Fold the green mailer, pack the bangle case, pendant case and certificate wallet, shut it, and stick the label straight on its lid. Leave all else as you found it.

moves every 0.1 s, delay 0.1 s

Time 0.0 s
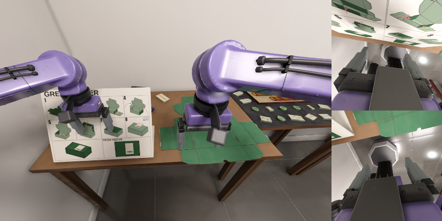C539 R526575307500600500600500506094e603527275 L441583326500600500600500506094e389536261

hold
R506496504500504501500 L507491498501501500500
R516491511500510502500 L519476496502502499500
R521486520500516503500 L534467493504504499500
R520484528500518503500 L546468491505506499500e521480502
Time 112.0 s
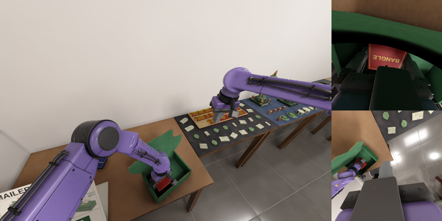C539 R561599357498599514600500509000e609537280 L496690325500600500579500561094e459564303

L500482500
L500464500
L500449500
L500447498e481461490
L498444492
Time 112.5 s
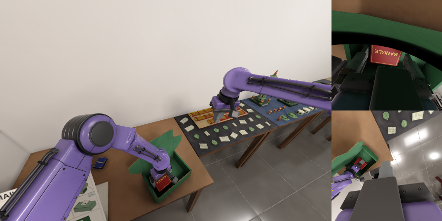C539 R561599357498599514600500509000e609537280 L496681325500600500579500561094e457555301

L495442485499501500500
L490442476499503500500
L487444469499506500500
L484446466500508500500e467457470
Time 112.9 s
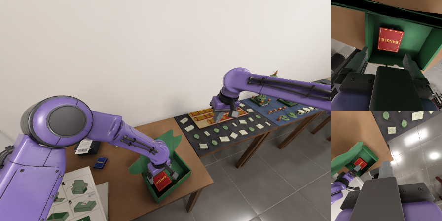C539 R561599357498599514600500509000e609537280 L495661321500600500580500560094e450540295

L481447466500510500497
L476447470499510500500
L470448475499510500496
L464450485499510500500e443482463
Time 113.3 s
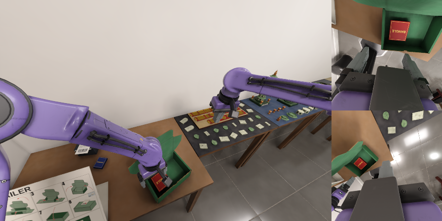C539 R561599357498599514600500509000e609537281 L489642310500600501586499551091e438525283

L458453495499510501500e440491465
L452461509499510501500e441501471
L448471520499510501500e447508477
L446483529499510501497e453515485
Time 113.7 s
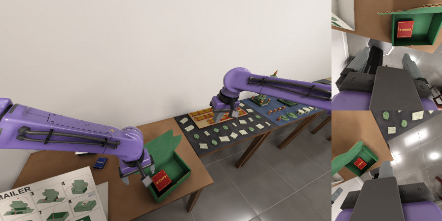C539 R561599357498599514600500509000e609537281 L473624308501600501592499539090e413521269

L445493534499509501500e460520492
L445502537500509501500e466522498
L445509538500509501500e470524502
L446516537500510501500
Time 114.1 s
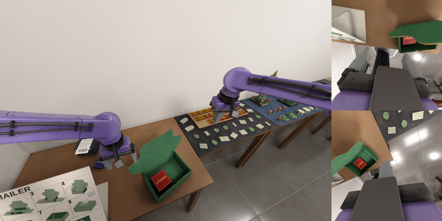C539 R561599357498599514600500509000e609537280 L457621317501600500596499529087e403527266

L447522536500510501500
L448527534500510501500
L449530533500510501500e482529511
L450533531500510501500e483531511
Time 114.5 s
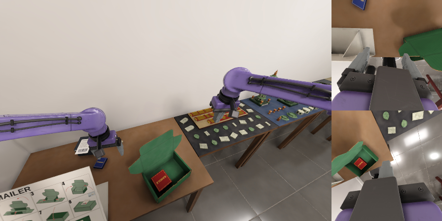C539 R561599357498599514600500509000e609537280 L439627330501600500598499518087e395535269

L451536530501509500500
L452539528501509500500
L453542526501509501500
L455545523500510501500
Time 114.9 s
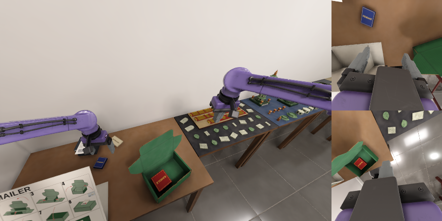C539 R561599357498599514600500509000e609537280 L422639340501600500600499506087e389546273

L456548521500510501500
L459551518500509501500e497537516
L463554516501508501500
L469558512501506500500
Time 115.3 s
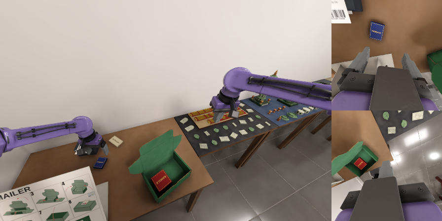C539 R561599357498599514600500509000e609537280 L406657349500600499600500493087e388561280

L475560508501504500500
L484559504
L492552502
L498535500
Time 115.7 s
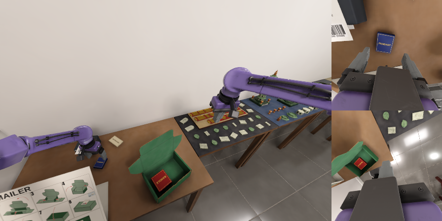C539 R561599357498599514600500509000e609537280 L398675351501600499599499489087e390570284

hold
hold
L499501500
hold
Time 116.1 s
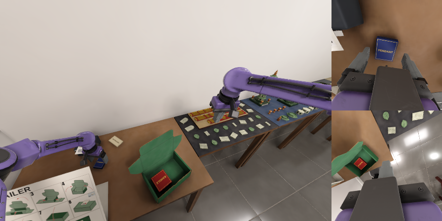C539 R561599357498599514600500509000e609537280 L398683351500600500599500489087e392575287

hold
L499504501
L498509501e501509502
L498517501500499500500e503513503
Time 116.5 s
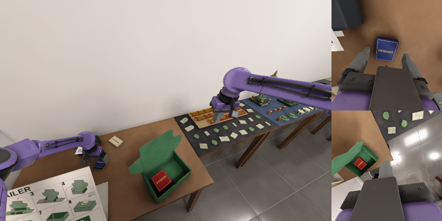C539 R561599357498599514600500509000e609537280 L398684352500600500599500489087e392576287

L498522500e505517505
L499518500e504513503
hold
hold
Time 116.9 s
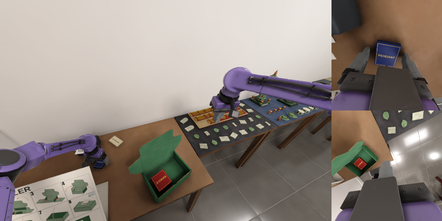C539 R561599357498599514600500509000e609537280 L397690352500600500599500490087e393580289

hold
hold
L500500500500500500466
hold
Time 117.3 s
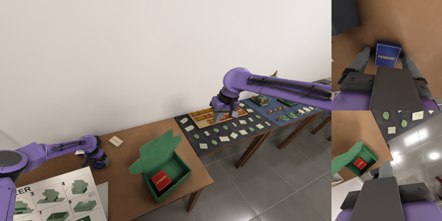C539 R561599357498599514600500509000e609537280 L397691352500600500599500490086e393581289

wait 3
L501500500500500500494
hold
hold
L500500500
L500498500
L500490500
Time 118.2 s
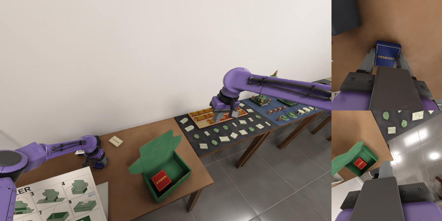C539 R561599357498599514600500509000e609537280 L397691352500600500599500490057e393581289

L500477500
L504459500
L509445498500499500500
L517437497500497500500e490460484
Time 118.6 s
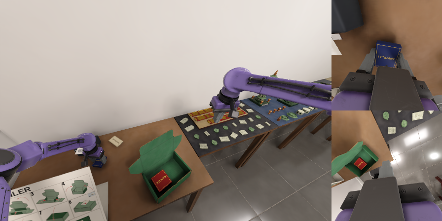C539 R561599357498599514600500509000e609537280 L398682352500600500599500490057e391572286

L523436494499495500500e493461484
L530439491499493500500e496462484
L534443487499492500500e499463485
L538447482499491500500e501464485
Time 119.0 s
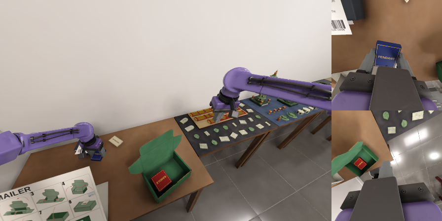C539 R561599357498599514600500509000e609537280 L406660350500600501600500496057e389559280

L541450478499491500500e503465484
L544454474499491500500e505466484
L546457471500491500500e507467484
L547462468500491500500e509468485
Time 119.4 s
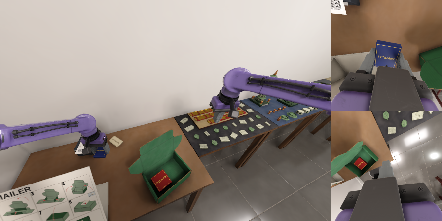C539 R561599357498599514600500509000e609537280 L418645344500600500600500505057e390549276

L548466465499491500500e511469485
L549470462499491500500e513471487
L549474460499491500500
L551478459499491500500
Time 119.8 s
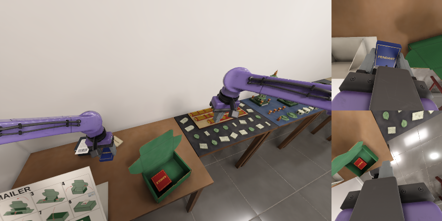C539 R561599357498599514600500509000e609537280 L435633332500600501599500516057e393538271

L552483458499490499500
L554488459499490499500e527475497
L556493461500491499500e531477501
L559499466500491500500e539480509
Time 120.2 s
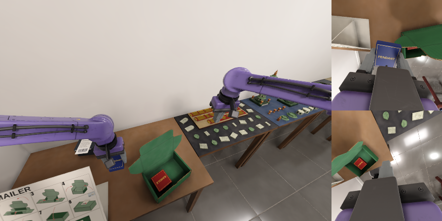C539 R561599357498599514600500509000e609537280 L453626318500600500596500527057e401528268

L561505472500491500500
L563513481499491499500
L564520491499491499500e560497529
L562526505500491499500e561507534
